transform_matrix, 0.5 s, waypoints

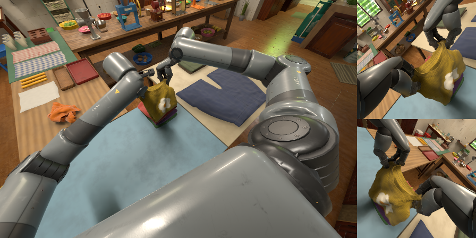R 595 -210 240, -15 0 -99, 80 58 -12, 2, tips 17 43 121, 25 60 124, 6 62 124, -13 55 121. L 562 -70 236, -13 -7 -99, -98 14 12, 2, tips 17 -42 121, 25 -61 125, 6 -60 124, -13 -55 121. Base. Camera 113 -32 657, 49 -25 -83, -46 -89 0
right matrix: -0.579 0.802 -0.146 0.595 0.811 0.585 -0.004 -0.210 0.082 -0.121 -0.989 0.240; gripper: 0.002; thumb: 0.017 0.043 0.121; index: 0.025 0.060 0.124; middle: 0.006 0.062 0.124; ring: -0.013 0.055 0.121
left matrix: -0.133 -0.983 -0.129 0.562 -0.987 0.143 -0.072 -0.070 0.089 0.118 -0.989 0.236; gripper: 0.002; thumb: 0.017 -0.042 0.121; index: 0.025 -0.061 0.125; middle: 0.006 -0.060 0.124; ring: -0.013 -0.055 0.121
base: 0.000 0.000 0.000

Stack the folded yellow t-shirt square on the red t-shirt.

right matrix: -0.585 0.770 -0.254 0.688 0.807 0.584 -0.090 -0.191 0.079 -0.258 -0.963 0.143; gripper: 0.000; thumb: 0.021 0.067 0.109; index: 0.024 0.042 0.117; middle: 0.006 0.052 0.120
left matrix: -0.097 -0.957 -0.274 0.652 -0.991 0.117 -0.059 -0.052 0.089 0.266 -0.960 0.139; gripper: 0.000; thumb: 0.020 -0.066 0.109; index: 0.023 -0.042 0.117; middle: 0.006 -0.051 0.120
